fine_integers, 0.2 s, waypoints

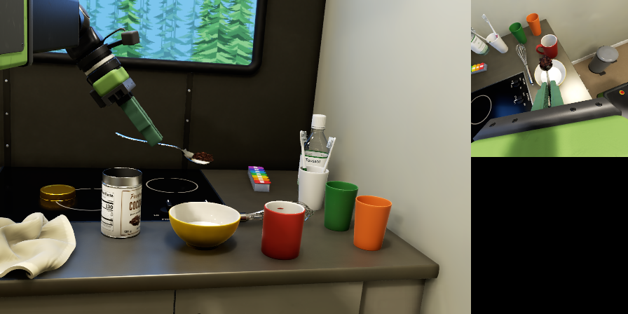R 340 758 211, 62 -11 -78, -18 -98 0, 8. Camera 227 -241 416, 26 94 -23, 97 -25 8
33966,75825,21089,28991,-2670,10209,829

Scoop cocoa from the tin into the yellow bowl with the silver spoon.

35543,75936,17589,30284,-3234,6056,74
